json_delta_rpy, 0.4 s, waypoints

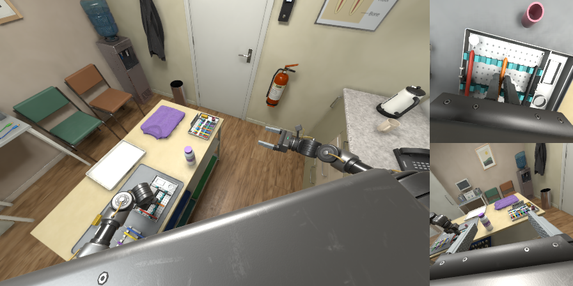R 478 -378 298, 69 71 -16, 70 -70 -15, 110. L 387 270 30, 11 13 -98, 78 -63 0, 12. Base. Camera 119 -19 881, 54 -15 -83, -26 -96 0

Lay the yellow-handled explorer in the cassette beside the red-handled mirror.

{"right": {"position": {"x": 0.1, "y": 0.1, "z": 0.0}}, "left": {"position": {"x": -7.4, "y": 5.3, "z": 17.8}, "rotation": {"roll": 1.1, "pitch": -0.5, "yaw": 0.0}}}
